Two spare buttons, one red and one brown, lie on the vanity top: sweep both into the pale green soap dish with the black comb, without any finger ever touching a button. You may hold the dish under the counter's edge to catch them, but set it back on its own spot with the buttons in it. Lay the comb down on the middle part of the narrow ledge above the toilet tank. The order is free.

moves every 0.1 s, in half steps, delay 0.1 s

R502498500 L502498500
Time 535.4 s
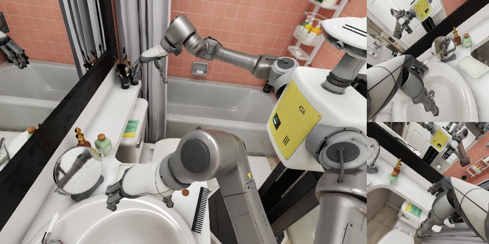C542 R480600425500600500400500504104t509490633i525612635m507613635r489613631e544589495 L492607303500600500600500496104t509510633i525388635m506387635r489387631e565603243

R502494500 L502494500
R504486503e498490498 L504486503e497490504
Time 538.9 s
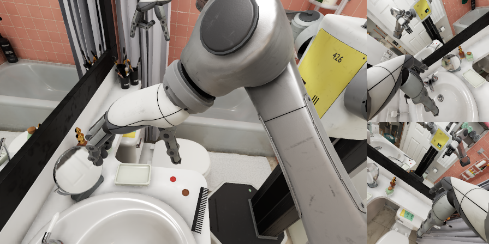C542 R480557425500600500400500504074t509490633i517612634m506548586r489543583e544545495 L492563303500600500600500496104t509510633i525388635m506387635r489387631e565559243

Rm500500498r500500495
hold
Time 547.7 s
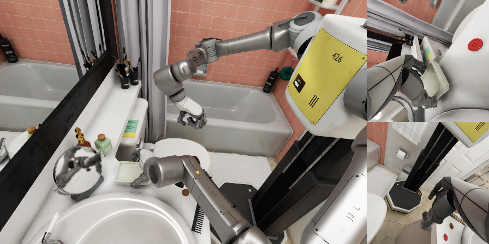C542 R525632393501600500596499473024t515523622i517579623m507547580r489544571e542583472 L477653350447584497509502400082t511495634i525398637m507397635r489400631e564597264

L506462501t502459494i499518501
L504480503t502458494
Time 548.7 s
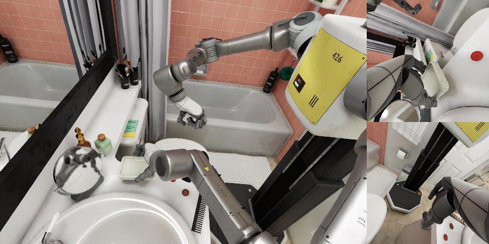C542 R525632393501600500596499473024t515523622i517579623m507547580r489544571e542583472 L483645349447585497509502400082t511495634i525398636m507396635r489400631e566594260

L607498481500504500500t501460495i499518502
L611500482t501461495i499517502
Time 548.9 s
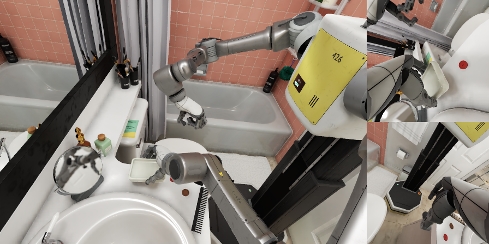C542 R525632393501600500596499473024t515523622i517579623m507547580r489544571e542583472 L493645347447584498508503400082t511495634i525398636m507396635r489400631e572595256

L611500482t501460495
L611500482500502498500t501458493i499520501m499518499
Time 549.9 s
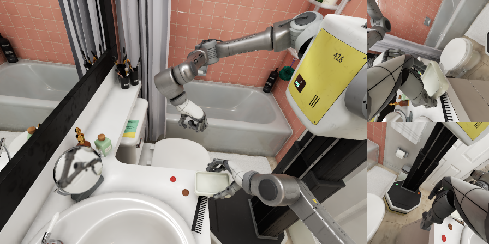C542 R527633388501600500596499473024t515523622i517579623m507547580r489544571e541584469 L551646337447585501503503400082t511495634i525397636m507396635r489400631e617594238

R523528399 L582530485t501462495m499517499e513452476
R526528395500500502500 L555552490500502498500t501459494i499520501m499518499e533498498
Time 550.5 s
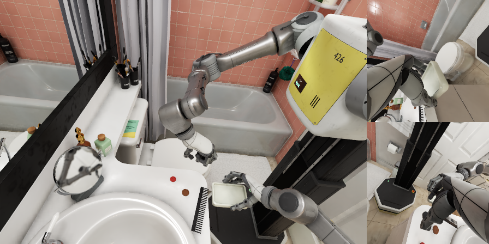C542 R534643356501600501596499474024t515523622i517579623m507547580r489544571e539589441 L566660334447585501502503400082t511495634i525397636m507396635r489400631e625588235

R527528397 L502520502t501458493m499519499
R526526403e514496403 Lt501458493
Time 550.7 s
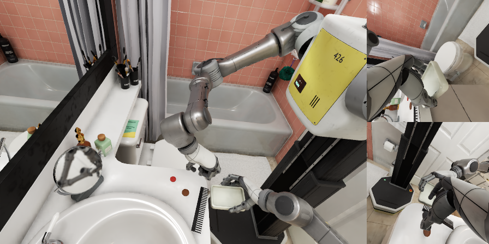C542 R536646345501600501596499474024t515523622i517579623m507547580r489544571e540590431 L566664334447585501502503400082t511495634i525397636m507396635r489400631e626590236

R520518426e506482426 L504498503t501458493
R513510454e497474451 Lt501458493
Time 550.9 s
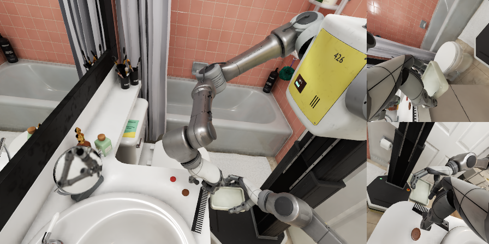C542 R539649334501600501596499474024t515523622i517579623m507547580r489544571e542590420 L566664334447585501502503400082t511495634i525397636m507396635r489400631e626591236

R506504479e496482477 Lt501459494m499518499
R503500496498500502500 Lt501460494i499519501
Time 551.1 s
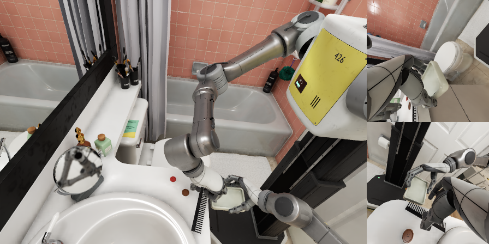C542 R540650330500600501596500474024t515523622i517579623m507547580r489544571e542588415 L566665334447585501502503400082t511495634i525397636m507396635r489400631e626591237

Lt501461494
L502496500t501459494
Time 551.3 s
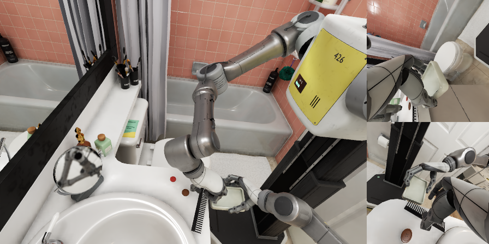C542 R540650330500600500596500474024t515523622i517579623m507547580r489544571e542587414 L566665334447585501502503400082t511495634i525397636m507396635r489400631e626591237

R502500502 Lt501458493i498520501m499519499
R502514502e499494494 Lt501459494i499519502
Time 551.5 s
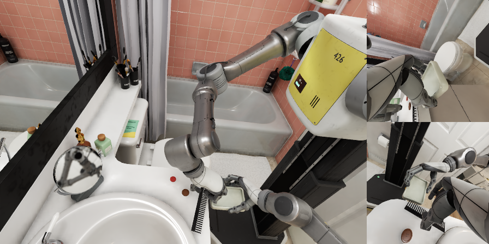C542 R540650330500600500596500474024t515523622i517579623m507547580r489544571e541587414 L566664334447585501502503400082t511495634i525397636m507396635r489400631e626591236

R502528502e496488489 Lt501458493
R502540502e496488487 Lt501460494m499518499
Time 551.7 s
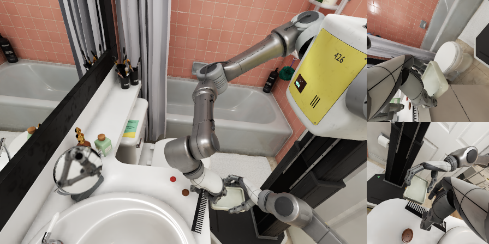C542 R540652330500600500596500474024t515523622i517579623m507547580r489544571e541587414 L566664334447585501502503400082t511495634i525397636m507396635r489400631e626591236

R504542503e499490486 Lt501459493
R502534502e501492486 Lt501459494
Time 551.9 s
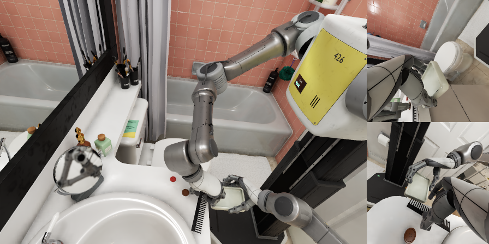C542 R540657330500600500596500474024t515523622i517579623m507547580r489544571e541585413 L566665334447585501502503400082t511495634i526397637m508396635r489400631e626591236

R502522502e502494488 Lt501460494
R504510503e501498492 Lt501460494
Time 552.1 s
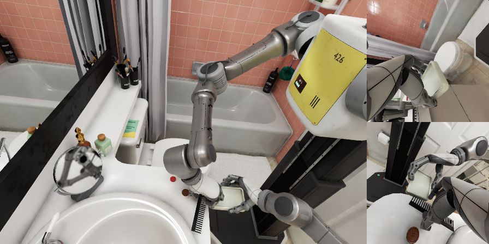C542 R540660330500600500596500474024t515523622i517579623m507547580r489544571e541584412 L566664334447585501502503400082t511495634i526397637m508396635r489400631e626591236

Lt501460494
R502498502 Lt501460494
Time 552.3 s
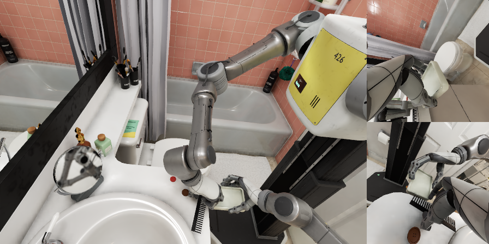C542 R540661330500600500596500474024t515523622i517579623m507547580r489544571e541584411 L566664334447585501502503400082t511495634i526397637m508396635r489400631e626591236

Lt501461494
Lt501461494
R502500500 Lt501461494
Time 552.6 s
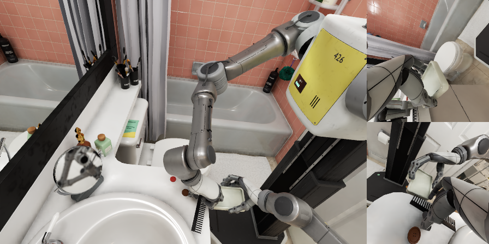C542 R540661330500600500596500474024t515523622i517579623m507547580r489544571e541584411 L566664334447585501502503400082t511495634i526397637m508396635r489400631e626591236

Re499490494 Lt501461494i498519501
Lt501461494
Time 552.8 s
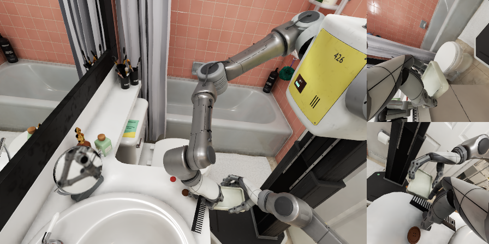C542 R540662330500600500596500474024t515523622i517579623m507547580r489544571e541584411 L566664334447585501502503400082t511495634i526397637m508396635r489400631e626591236

Lt501461494
Lt501461495i499518502
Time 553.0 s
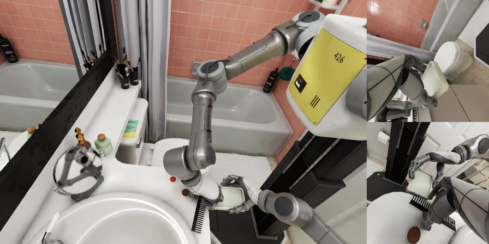C542 R540662330500600500596500474024t515523622i517579623m507547580r489544571e540583411 L566664334447585501502503400082t511495634i525397636m507396635r489400631e626591236

R504498503 Lt501462495
Lt501462495i499517502
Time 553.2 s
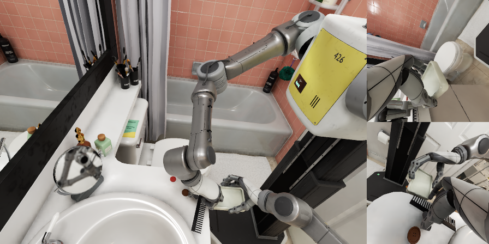C542 R540661330500600500596500474024t515523622i517579623m507547580r489544571e540583411 L566664334447585501502503400082t511495634i525397636m507396635r489400631e626591236

Lt501462495
Lt501460494i499519501
R502500502498500502500 Lt501460494
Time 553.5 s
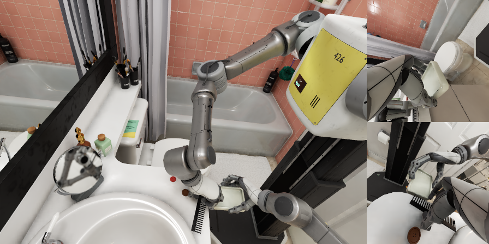C542 R540662330500600500596500474024t515523622i517579623m507547580r489544571e540583411 L566664334447585501502503400082t511495634i525397637m507396635r489400631e626591236

Lt501460494
Lt501460494
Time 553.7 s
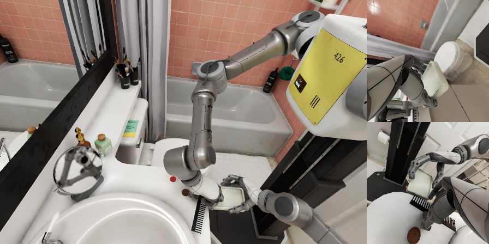C542 R540662330500600500596500474024t515523622i517579623m507547580r489544571e540583411 L566664334447585501502503400082t511495634i525397636m507396635r489400631e626591236

Lt501461495i499518502
Lt501462495m498518500
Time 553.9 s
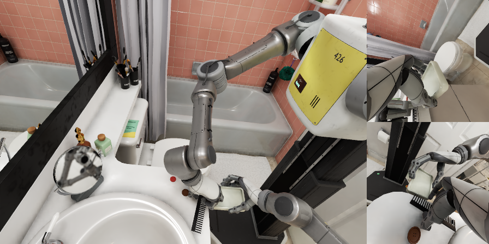C542 R540662330499600499596500474024t515523622i517579623m507547580r489544571e540583411 L566664334447585501502503400082t511495634i525397636m507396635r489400631e626591236

Lt500462495i499517502
Rt500503500i500497500 Lt501462495
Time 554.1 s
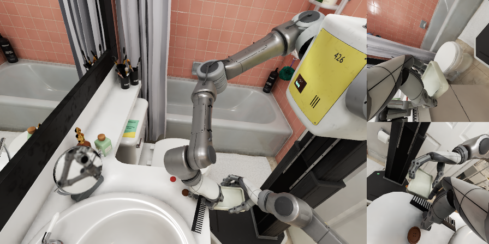C542 R540662330499600499596500474024t515523622i517579623m507547580r489544571e540583411 L566664334447585501502503400082t511495634i525397637m507396635r489400631e626591236

Rt501505500i501495500 Lt501460494i499519501
Lt501459493i499520501m499519499
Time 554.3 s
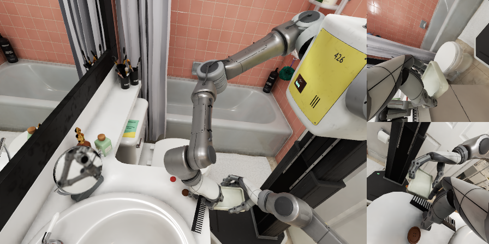C542 R540662330499600499596500474022t515524622i517577623m507547580r489544571e540583411 L566664334447585501502503400082t511495634i525397637m507396636r489400631e626591236

Rt501505500i501495500 Lt501458493
Rt500504500i500495500 Lt501458493
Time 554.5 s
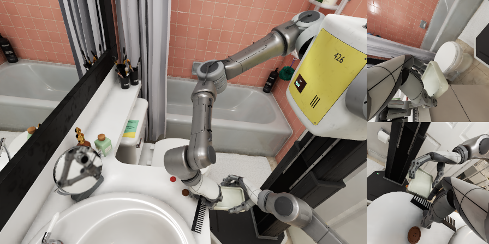C542 R540662330499600499596500474017t516527622i518574623m507547580r489544571e540583411 L566664334447585501502503400082t511495634i525397636m507396636r489400631e626591236

Rt501504500 Lt501459494
Rt499500500i500499500 Lt501460494i499519501
Rt500503500i500497499m500500499r500500499 Lt500461494i499518501m499518499
